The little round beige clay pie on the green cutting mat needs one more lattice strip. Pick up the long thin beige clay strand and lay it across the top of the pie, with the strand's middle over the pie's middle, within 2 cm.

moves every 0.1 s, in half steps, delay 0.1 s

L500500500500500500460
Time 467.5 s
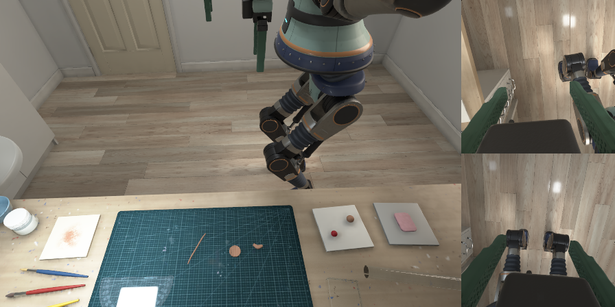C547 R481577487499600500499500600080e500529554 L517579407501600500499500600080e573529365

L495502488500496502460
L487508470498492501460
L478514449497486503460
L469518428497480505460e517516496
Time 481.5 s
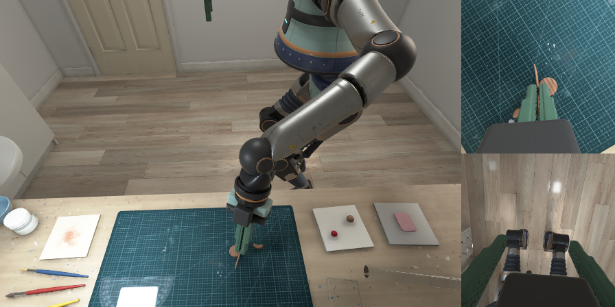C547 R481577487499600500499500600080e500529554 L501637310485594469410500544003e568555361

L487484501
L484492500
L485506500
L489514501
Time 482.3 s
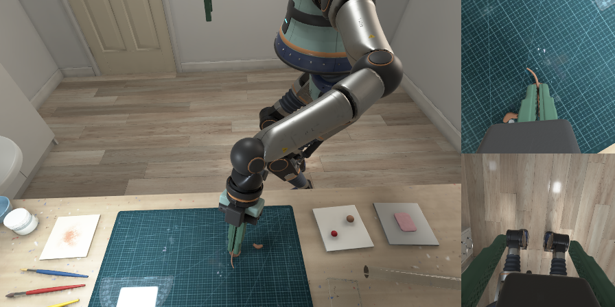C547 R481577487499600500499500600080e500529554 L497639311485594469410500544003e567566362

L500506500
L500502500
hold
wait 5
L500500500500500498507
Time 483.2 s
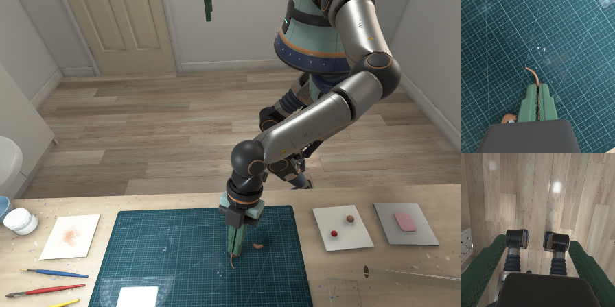C547 R481577487499600500499500600080e500529554 L497640311485594469410500544003e567566362

hold
hold
hold
L500500500500496500500
L500500500500484502500
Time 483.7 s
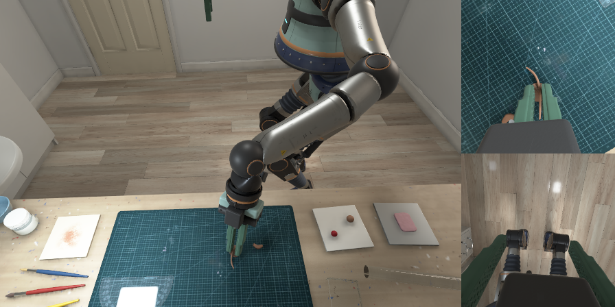C547 R481577487499600500499500600080e500529554 L497640311486594469410501543009e567567363

L500498500500472502500
L500496500500466500500
L502494499500468500500
L502494500500482500500
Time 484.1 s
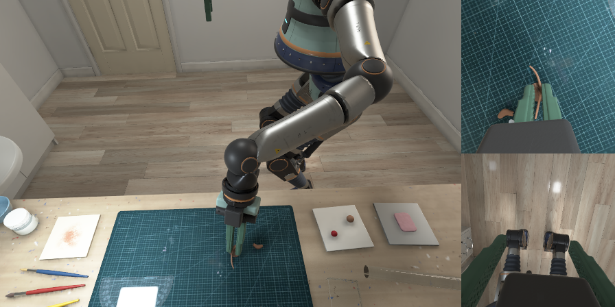C547 R481577487499600500499500600080e500529554 L497639311492594467403500524009e564571364

L500492500
L500490500
L500488500
L500492500
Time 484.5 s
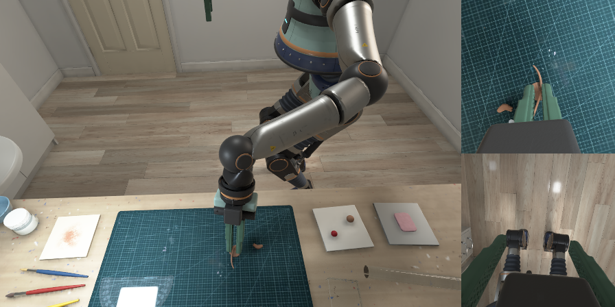C547 R481577487499600500499500600080e500529554 L498637310494594467402500519009e564570363

hold
hold
L500496500500500500540
L501478502500500500540
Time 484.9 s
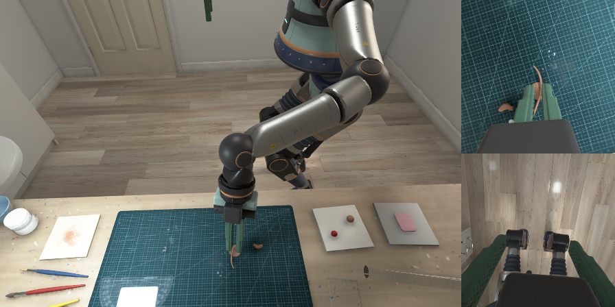C547 R481577487499600500499500600080e500529554 L498636311494594467402500519013e564570363

L505458505500500500540
L511436513500500500540
L514424524500500500540
L517428537502500500540e514348502
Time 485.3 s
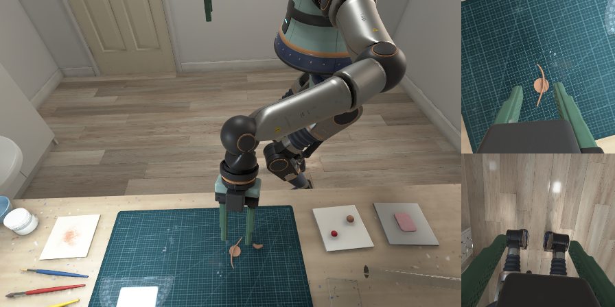C547 R481577487499600500499500600080e500529554 L500624313494594466402501519049e568554361

L523438545502500500532e513364514
L526454536
L520472528
L511486515
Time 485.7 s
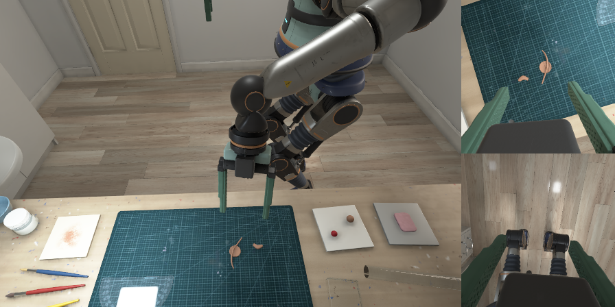C547 R481577487499600500499500600080e500529554 L504614322494594466402500519080e571532364

hold
hold
L500500500
hold
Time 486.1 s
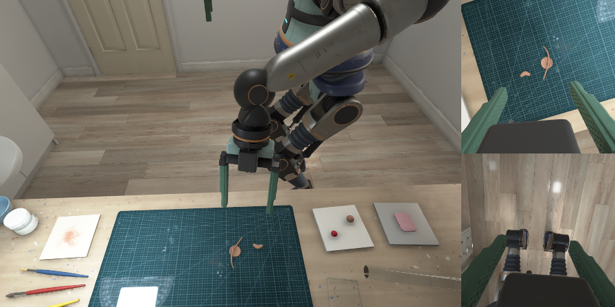C547 R481577487499600500499500600080e500529554 L505613322494594467402500519080e571531364

hold
hold
hold
hold
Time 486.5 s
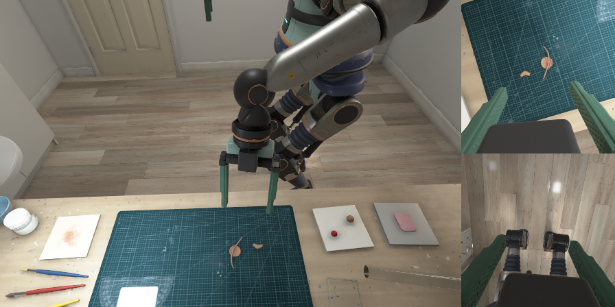C547 R481577487499600500499500600080e500529554 L505613322494594467402500519080e571531364

hold
hold
hold
hold
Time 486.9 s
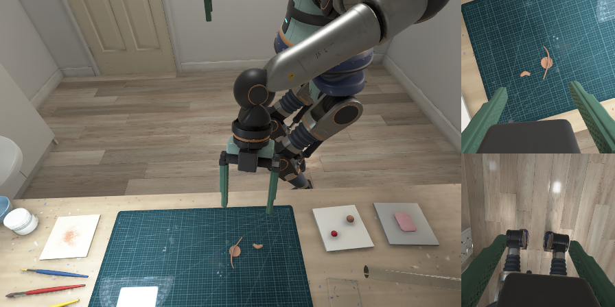C547 R481577487499600500499500600080e500529554 L505613322494594467402500519080e571531364

done
